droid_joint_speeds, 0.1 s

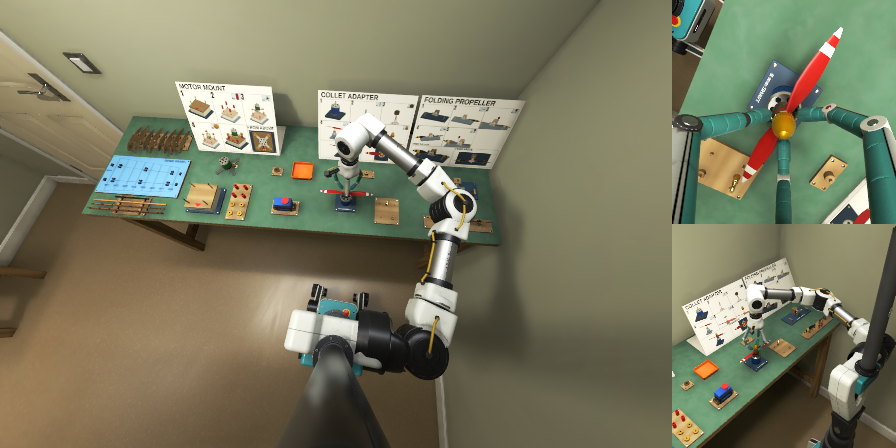R joints 97 16 -81 76 -90 100 -126, 567 46 119, 0 0 -100, 99 11 0, 32, tips 0 -22 200, 20 11 200, -20 11 200. Torso joints 303. Base. Camera 98 5 942, 35 7 -93, 17 -98 0

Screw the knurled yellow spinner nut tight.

[0.00, 0.00, 0.00, -0.01, 0.00, 0.00, -0.29, 0.88, 0.000, 0.013, 0.000, -0.010, -0.010, 0.000, 0.012, -0.011, 0.000, 0.000, 0.000, 0.000, 0.00]
